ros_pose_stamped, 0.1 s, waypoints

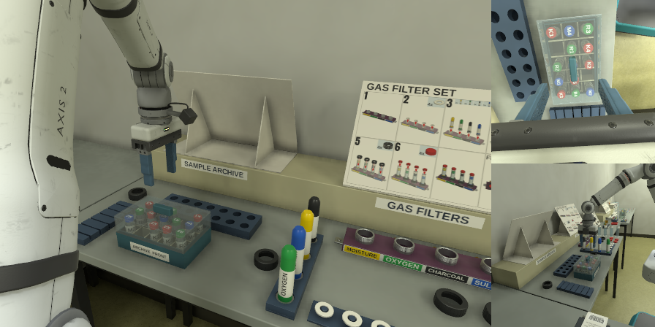R 466 317 189, 0 0 -100, -98 -22 0, 70. Camera 42 -227 486, 75 54 -37, 60 -80 3
pose: {position: {x: 0.4664, y: 0.3165, z: 0.1894}, orientation: {x: -0.781, y: 0.625, z: 0.000, w: 0.002}}
gripper: {position: 0.0696}

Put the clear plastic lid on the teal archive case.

finished: true
